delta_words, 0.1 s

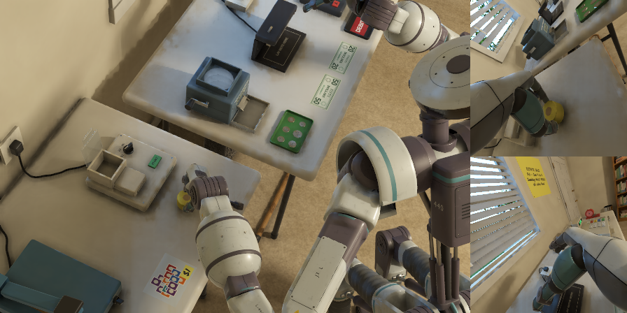R 364 1331 1557, -80 53 27, 24 -14 96, 119, tips 21 -14 152, 30 130 154, 6 130 155. L 17 1635 983, -31 95 0, 3 1 -100, 30, tips 21 -23 153, 22 -93 154, 8 -55 86. Camera 1677, 8 82 57, 100 -9 0

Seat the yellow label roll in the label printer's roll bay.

R right 0t500500500 L left 3 up 22 cw 1 close 14t500491499i500509499m500500497
